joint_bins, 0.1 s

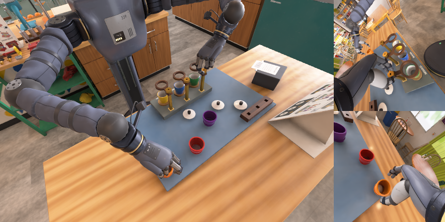R joints 82 41 -87 73 83 -50 3, 684 -209 94, 0 0 -100, 86 50 0, 71, tips 15 4 124, 24 90 126, 6 90 125, -10 41 66, -21 39 60. L joints 97 55 -96 100 122 -64 -52, 490 173 166, -1 0 -100, 1 100 0, 15, tips 18 -33 124, 24 -63 125, 6 -63 125, -10 -43 56, -22 -42 51. Torso joints 702. Base. Camera 860 -269 589, -54 32 -78, 61 78 -10

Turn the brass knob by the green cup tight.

128 128 128 128 128 128 128 188 128 128 128 128 128 128 128 128 128 128 128 128 128 128 128 129 130 127 132 124 131 135 4 133 139 133 128 121 130 128 123 130 128 128 128 128 128 128 128 128 128 128
